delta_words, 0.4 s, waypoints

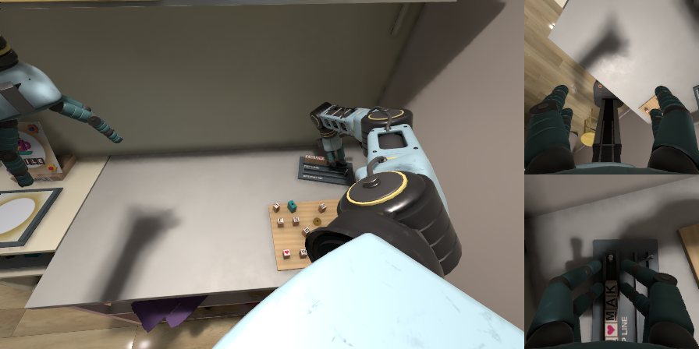R 312 601 600, 47 88 -9, -18 0 -98, 26, tips 19 -21 131, 19 21 131, -19 20 130, -19 -19 131. L -319 234 254, 0 100 0, 68 0 74, 112, tips 19 66 131, 19 -66 131, -19 -66 131, -19 66 131. Base. Camera 1459, 0 76 65, 100 0 0

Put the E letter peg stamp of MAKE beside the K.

R up 14 near 1 cw 1 close 1t500500500i500500500m500501500r500499500 L tipaway 0 B500500500
